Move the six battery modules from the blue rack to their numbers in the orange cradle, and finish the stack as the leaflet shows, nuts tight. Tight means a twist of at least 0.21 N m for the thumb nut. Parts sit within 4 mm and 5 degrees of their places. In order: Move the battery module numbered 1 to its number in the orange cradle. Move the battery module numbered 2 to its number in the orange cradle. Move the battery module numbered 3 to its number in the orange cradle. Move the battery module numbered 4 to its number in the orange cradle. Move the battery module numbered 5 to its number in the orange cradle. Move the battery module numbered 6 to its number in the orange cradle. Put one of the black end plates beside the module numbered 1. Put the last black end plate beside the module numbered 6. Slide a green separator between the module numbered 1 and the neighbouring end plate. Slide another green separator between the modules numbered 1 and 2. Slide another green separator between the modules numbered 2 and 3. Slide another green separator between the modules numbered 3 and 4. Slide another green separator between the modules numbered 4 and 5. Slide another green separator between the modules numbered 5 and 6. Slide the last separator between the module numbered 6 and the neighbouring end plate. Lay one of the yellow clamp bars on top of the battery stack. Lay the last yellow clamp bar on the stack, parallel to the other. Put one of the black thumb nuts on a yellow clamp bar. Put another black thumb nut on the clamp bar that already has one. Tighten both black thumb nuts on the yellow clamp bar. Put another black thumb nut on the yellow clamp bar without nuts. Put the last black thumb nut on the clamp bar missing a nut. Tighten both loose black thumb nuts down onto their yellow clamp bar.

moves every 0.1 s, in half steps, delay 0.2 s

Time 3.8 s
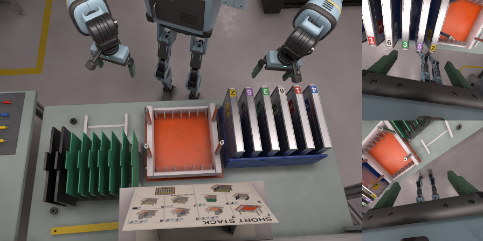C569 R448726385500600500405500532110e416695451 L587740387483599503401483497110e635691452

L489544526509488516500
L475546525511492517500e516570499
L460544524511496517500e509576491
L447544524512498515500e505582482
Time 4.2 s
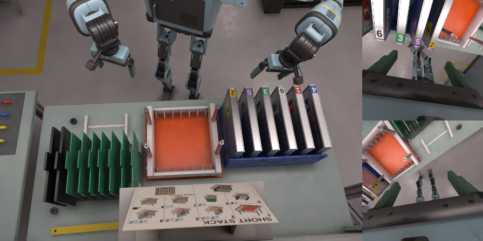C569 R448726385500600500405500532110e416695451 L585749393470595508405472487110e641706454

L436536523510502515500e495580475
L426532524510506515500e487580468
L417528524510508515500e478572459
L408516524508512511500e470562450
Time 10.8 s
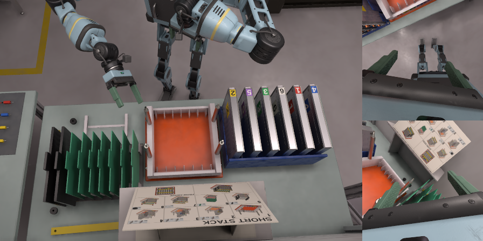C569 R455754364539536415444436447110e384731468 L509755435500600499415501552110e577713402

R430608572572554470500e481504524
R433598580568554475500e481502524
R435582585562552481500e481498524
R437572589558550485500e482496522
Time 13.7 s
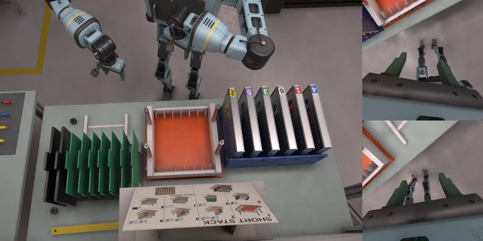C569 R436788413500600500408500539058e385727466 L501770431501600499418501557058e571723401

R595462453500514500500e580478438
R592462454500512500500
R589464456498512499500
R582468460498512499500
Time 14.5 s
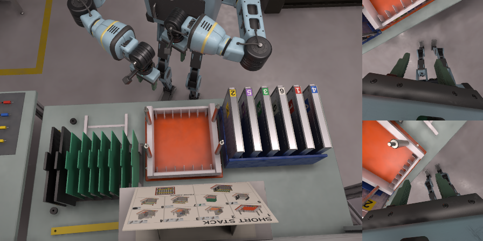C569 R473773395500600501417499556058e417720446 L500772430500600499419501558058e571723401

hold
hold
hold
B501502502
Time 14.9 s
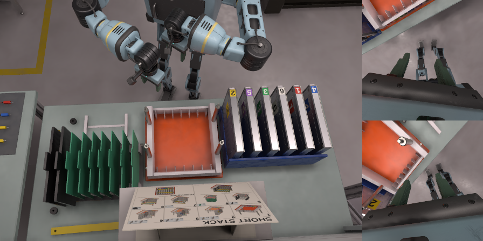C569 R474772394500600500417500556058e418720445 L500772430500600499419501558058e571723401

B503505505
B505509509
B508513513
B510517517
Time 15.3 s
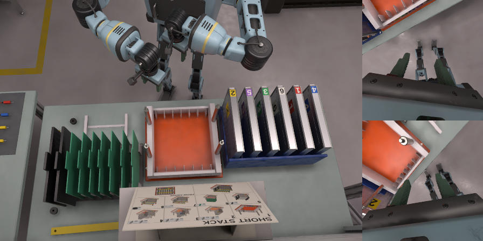C569 R476772393500600500417500555058e420720443 L502772429500600499418501557058e574723400

B511520521
B513523524
B515526527
B516528530
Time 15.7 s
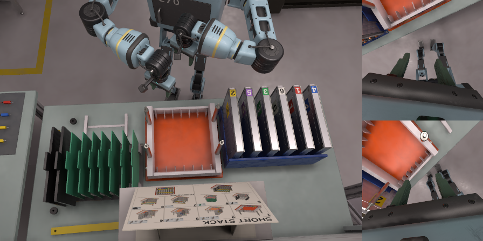C569 R489772385500600500414500551058e431720430 L512772422500600499415501553058e586723397

B517531533
B519534535
B520536536
B520537538
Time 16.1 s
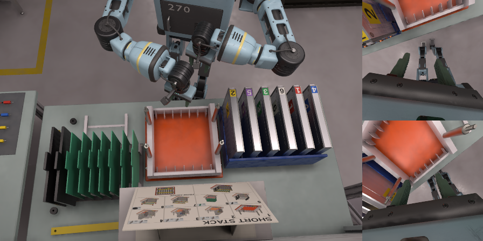C569 R510772373500600500409500542058e449720412 L530772413500600499410501545058e607723394

B521538540
B522539541
B522540541
B522540541
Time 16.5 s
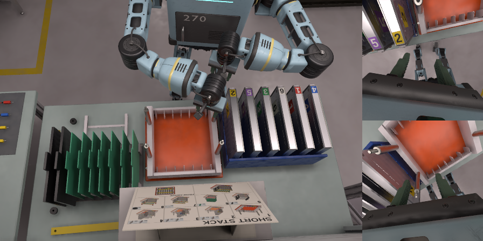C569 R538772361500600500405500532058e473720393 L553772403500600499406501534058e632723393

B522540541
B521539541
B521538539
B520537538
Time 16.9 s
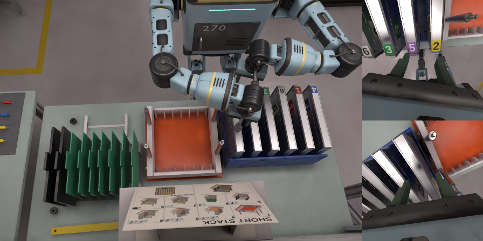C569 R570772352500600500402500520058e501720375 L580772395501600499402501522058e659723396

B520536537
B519533535
B517530531
B516528529
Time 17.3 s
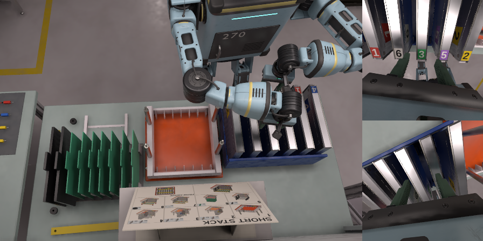C569 R599772347499600500400499508058e528720363 L604772391500600499401501511058e682723401

B514526527
B513523524
B511519520
B509515516
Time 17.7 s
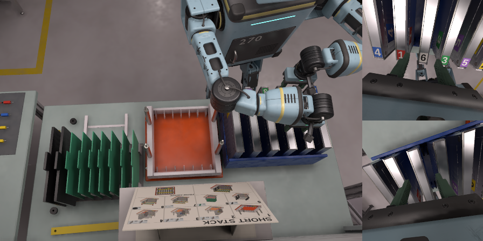C569 R622772346499600500400499500058e548720356 L623772390501600499400501502058e699723406

B507512512
B505508509
R500500500 B503505505
hold
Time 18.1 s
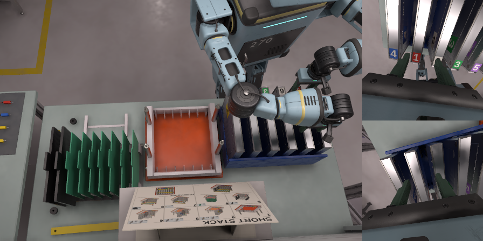C569 R634772346499600500400499495058e558720353 L633772390501600499400501498058e707723409

hold
hold
hold
hold
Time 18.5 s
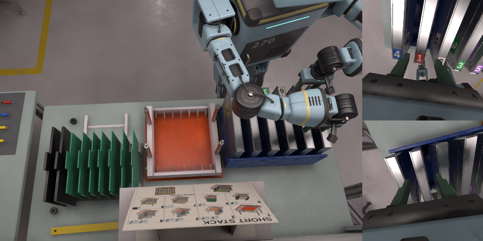C569 R635772346500600500400500495058e559720353 L634772390501600499400501497058e708723409

R504518502500500500496 L502518501500500500496
R505536503 L504536502500498500500
R504552505499500497500 L505552503
R507558504 L506560501500498500500
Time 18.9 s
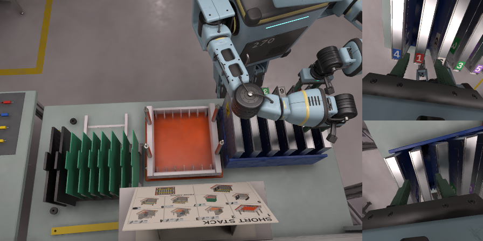C569 R635775346500600500400500495054e559723353 L634774390501600499400501497054e708725410

R504562502 L504562502
R502556501 L502556501500498500500
R500546500 L502548501
R500536500 L500536500
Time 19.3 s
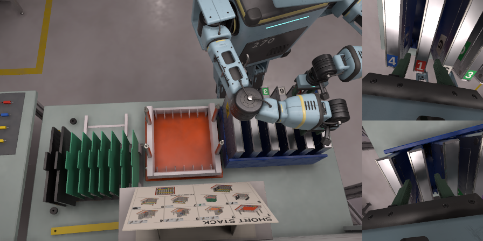C569 R637787347501600500400501495054e560730353 L635787391501600499400501496054e709733411

R500520500 L500518500
L500506500
hold
R500500500500500500460 L499500502500500500460
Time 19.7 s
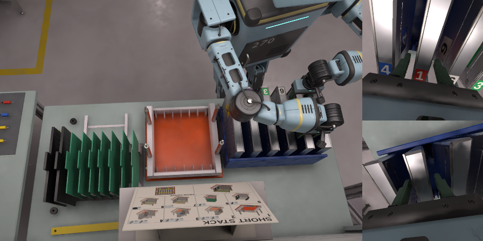C569 R637793347501600500400501495054e560732354 L635793391501600499400501495054e709736412

R500500500500500500460 L500500500500500500460
R500500500500500500460 L500500500500500500460
R500500500500500500490 L500500500500500500464
R500498500500500500490 L500498500
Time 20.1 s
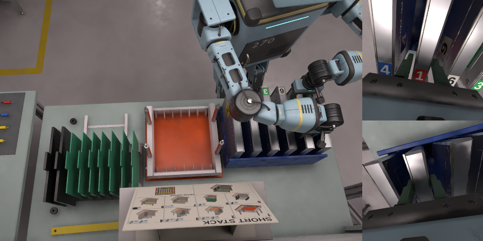C569 R637793347501600499400501495035e560733354 L635793391501600499400501495035e709736412

R500490500500500500490 L500490500
R500480500e499482497 L500480500
R500462500 L500462500
R499442502 L500442500
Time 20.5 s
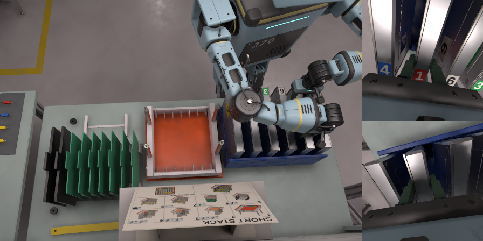C569 R637793347501600500400501495034e560732353 L635793391501600500400501495035e709736412

R499424502 L499416502e502450496
R498404504 L499406502e500446496
R499392502 L497396501e498440495
R499386502 L500392500e497436496
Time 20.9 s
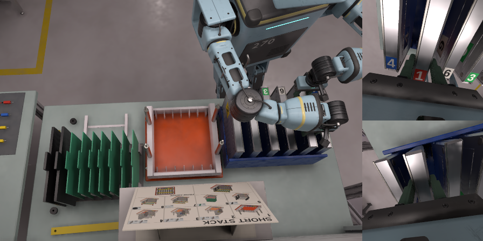C569 R637782347501600501400501496035e559725353 L635781391501600501400501495035e709728411

R501386503 L499388502e496434495
R499384502 L499388502e494434499
R498382504 L499384502e493434501
R499382502 L499386502e493418510
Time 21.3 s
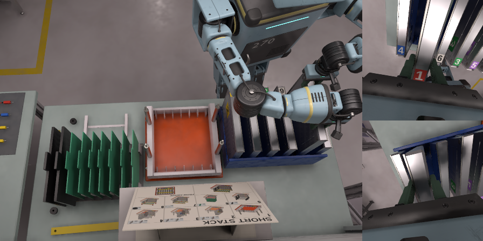C569 R637760347501600500400501495034e560713354 L635759391501600500400501495035e708715410

R499388502 L499390502e494412515
R497390501e506430519 L497394501e491410522
R491404500e496428520 L492408498e485418519
R481418497e486434518 L482422495e477438510
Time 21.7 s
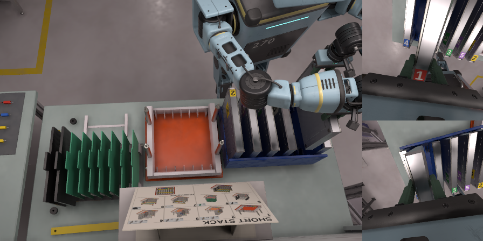C569 R637737347501600500400501495035e562700357 L635736391500600500400500495035e706698412

R465436493e473454508 L466440491498500499500e465458493
R450452487e456462502 L453456486e456470481
R433470481500500500500e437468496 L434472479e444476473
R423482480e427482489 L424482478e435480468
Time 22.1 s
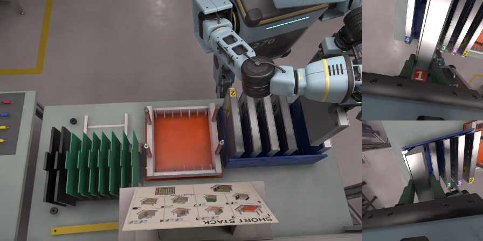C569 R632723345502600499400501495034e557689359 L630723390501600500400501495035e699688411

R422486481e428494487 L423488480e433484469
R430488483502500501500e438500490 L431490482e439488475
R447486488e451498494 L448488486e451488486
R463486494e465498497 L464490490e464490490
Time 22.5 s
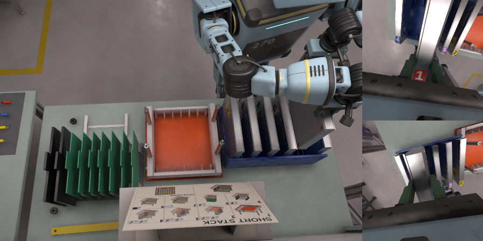C569 R616722341502600499400501495035e542688356 L615721385501600500400501495035e685685404

R482488500e482498500 L484490496e484494496
R495488502e495498502 Le496496500
Re501496503
hold
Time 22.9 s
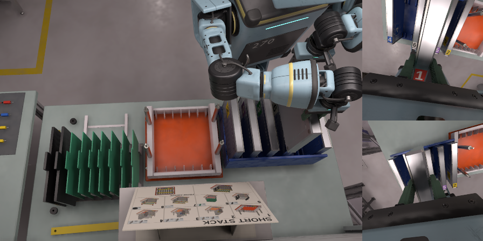C569 R609722338501600499400501496034e537688355 L608721383500600500400500495035e680684402

hold
B499497500
B498494500
L498490504498500499500 B497490500
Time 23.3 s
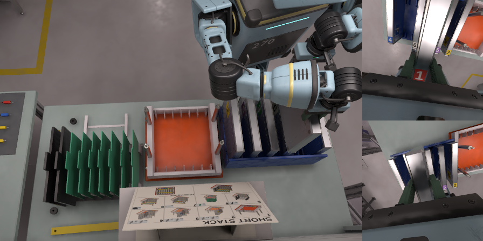C569 R610722338502600499400502496034e536688355 L608721383501600500400501496035e680684402

B496485500
B495481500
B493477500
L496488503 B492474500
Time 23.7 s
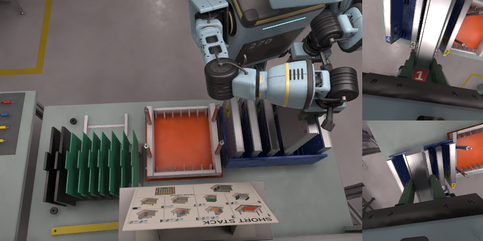C569 R605722338502600499400501496034e530688355 L603721383501600500400501496035e674684402

B492471501
B491468501
B490466500
B490465500
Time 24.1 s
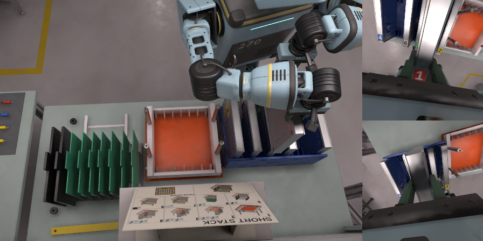C569 R593722338501600499400501496034e517688355 L591721382501600500400501496035e661684402

B490463500
B489462500
B489461500
B489462501
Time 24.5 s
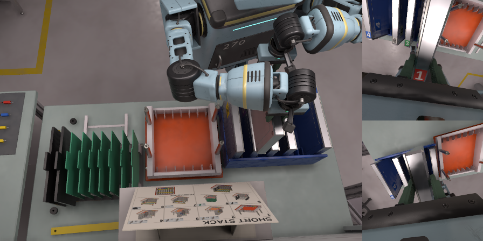C569 R576722337501600499400501496034e501688354 L575721381501600500400501496035e644684401

B489463501
B489463501
B490465500
B491468500
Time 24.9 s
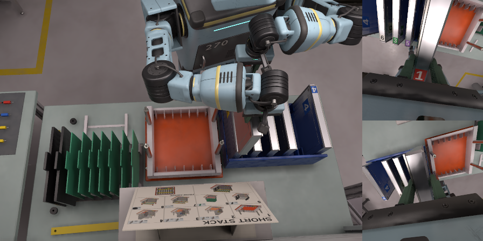C569 R559722336501600499400501495034e484688353 L558721380501600500400501495035e627684400

B491470500
B492473500
B493476500
B494479500
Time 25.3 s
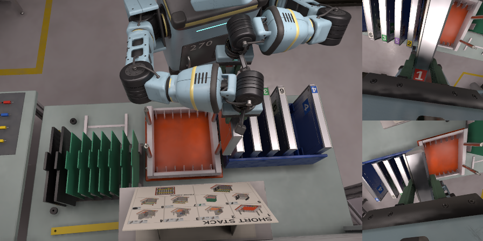C569 R545722335501600499400501495034e471688352 L543721380501600500400501495035e614684400

B496484501
B497488501
B498492500
hold
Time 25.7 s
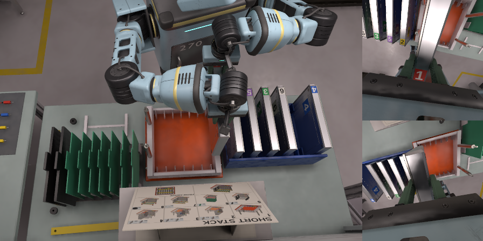C569 R536722335502600499400502495034e463688352 L534721379501600500400501495035e606684399

hold
hold
hold
hold
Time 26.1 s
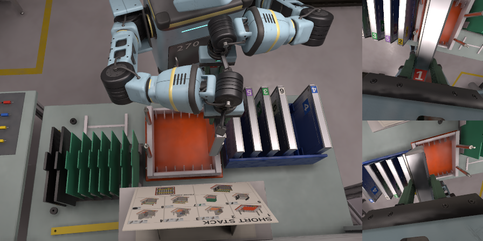C569 R535722335502600499400501495034e462688352 L533721379501600500400501495035e605684399

hold
R497486505
hold
hold
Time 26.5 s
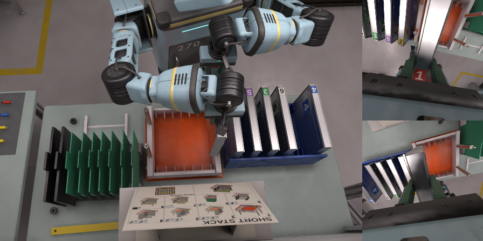C569 R535722335502600499400502495034e462688352 L533721379501600500400501495035e605684399

R496504503500500500500 L496504503500500500500
R494520499 L493520501
R494534499 L494532499
R494534499 L496534500
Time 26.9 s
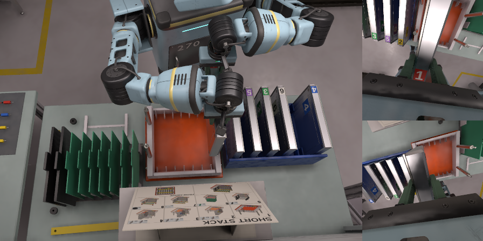C569 R535725335502600499400502495034e461690351 L533725379501600500400501495035e605686398

R496546503 L496546503
R498560504 L498558504
R500574504e492536489 L500572504
R499582502e492538489 L501580503
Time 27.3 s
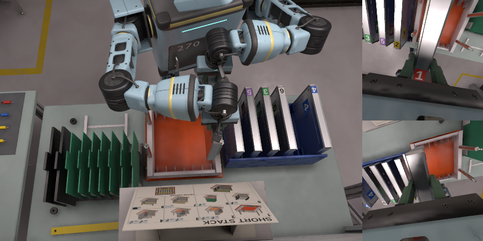C569 R534738334502600499400502495034e458697348 L532738379501600500400501495035e606693396

R499582502e496540491 L500582504
R498578504e497538492 L500578504
R498564504e499530493 L499564506
R498554504e501528494 L500552504
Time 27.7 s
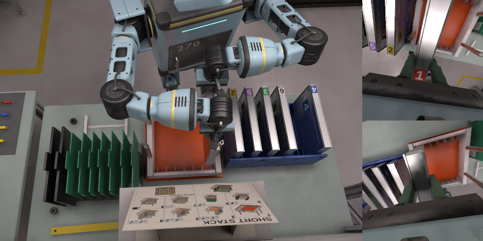C569 R534759334502600499400502496034e457706346 L532758378501600500400501495035e607703393

R498538504e502520496 L500536504
R498520504e502510501 L498520504
R498506504e502504501 L500506504
Re502498501
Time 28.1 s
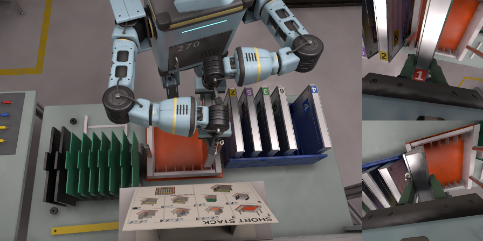C569 R534770334502600499400502496034e457712345 L532770378501600500400501495035e607709392

hold
hold
R501504503 L501506503
R501524503 L501526503
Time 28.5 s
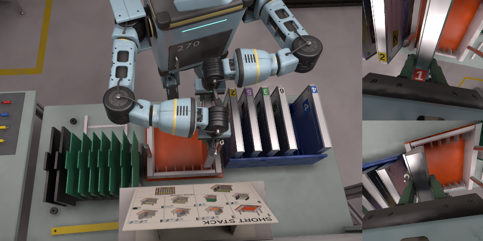C569 R534771334502600500400502496034e457713345 L532770378501600501400501495035e607710392

R501536503e505518498 L500536504
R501530503e505514498 L501530503
R501522503e504510500 L501522503
R500518504e503510499 L500518504
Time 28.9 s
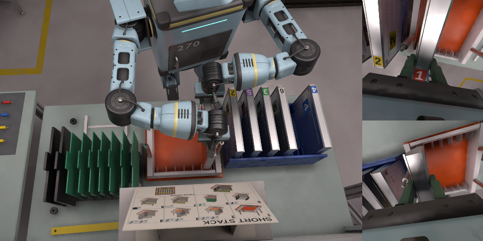C569 R534780334502600499400502495034e458717345 L533779378501600500400501495035e607715391

R498514504e503508499 L498514504
R498514504e503508499 L499514502
R498514504e503506499 L499512502
R499514506e504508500 L500512504
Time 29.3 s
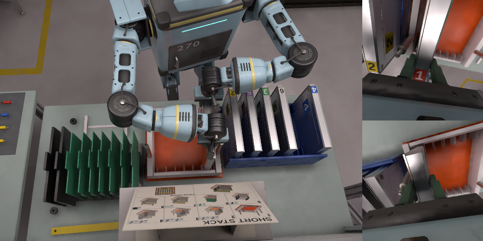C569 R534786334502600499400502495034e458720345 L533786378501600500400501495035e607718390

R498510504e504506500 L500508504
R498506504e504504500 L500504504
Re503502499 L500498504
R498492504
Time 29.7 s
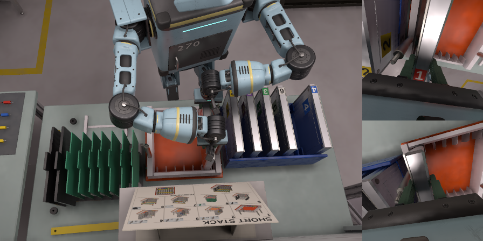C569 R535791334502600499400502495034e458722345 L533791378501600500400501495035e606721390

hold
L499488502
R498502504500500500510 L499500502500500500510
R498502504500500500508 L499500502500500500508
hold
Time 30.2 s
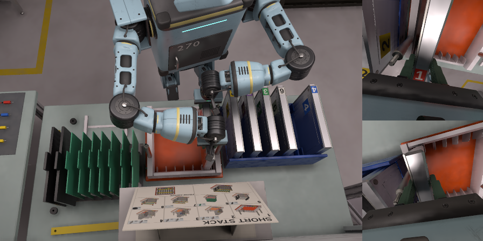C569 R535791334502600499400502495034e458723345 L533791378501600500400501495036e606721390

hold
R500496500 L502498501
R500480500 L502482501
R500464500e500474500 L500466500e504474502
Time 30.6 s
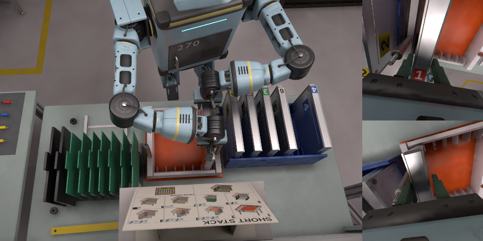C569 R534792335502600499400502495042e458723345 L533791378501600500400501495043e606721390

R500456500499498502500 L500456500e503468504
R500450500 L502452501e503470504
R504442502 L506444501e509466505
R512436504500500500515 L512440502498500499515
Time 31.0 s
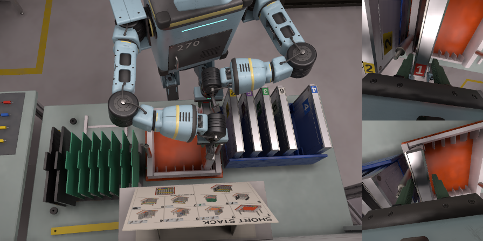C569 R534785335501600499400501495042e458718345 L533784378501600500400501495043e607716391

R528448508 L526450507
R547466514 L545468513
R569484518 L569484518
R585492522500500500500 L586492525
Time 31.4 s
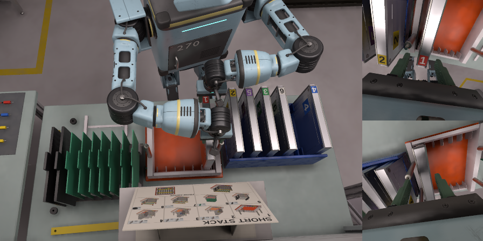C569 R538773336501600499400501495057e463713345 L537773380501600499400501495058e613710394

R591496525e588498517 L591496525
R584498524e582496521 L583498523
R567496519 L567498519
R545498513 L546500515
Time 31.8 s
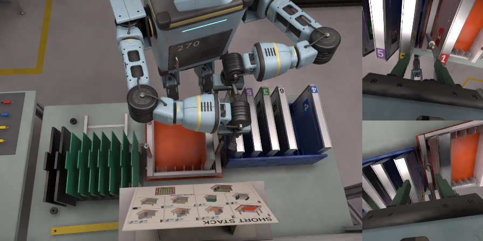C569 R556772341501600500400501495057e481713348 L555772384501600499400501495058e630710405

R524498506 L524498506
hold
hold
hold
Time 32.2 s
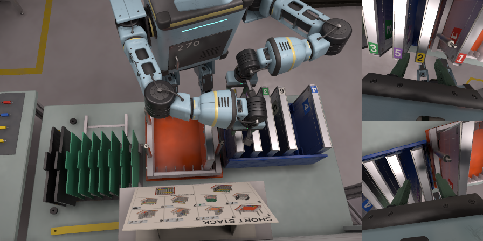C569 R565772343501600500400501495057e488714350 L563772387501600499400501495058e636711410

hold
R500498500
hold
R500496500
hold
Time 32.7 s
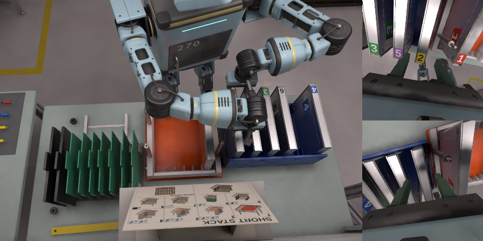C569 R565772343501600500400501495057e488714350 L563772387501600499400501495058e636711410

hold
hold
R500516500500500500496 L500516500500500500496
R500536500 L499536502
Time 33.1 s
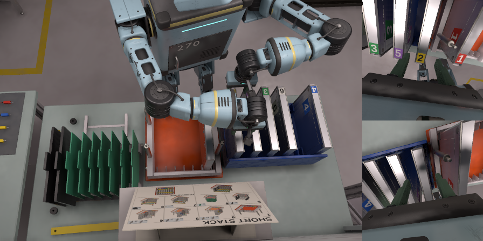C569 R565772343501600500400501495057e488713350 L563772387501600499400501495058e636711410

R500554500 L499552502e500526496
R500558500 L499560502e500528496
R501560503 L500560500e499532497
R499558502 L502556501e499534497
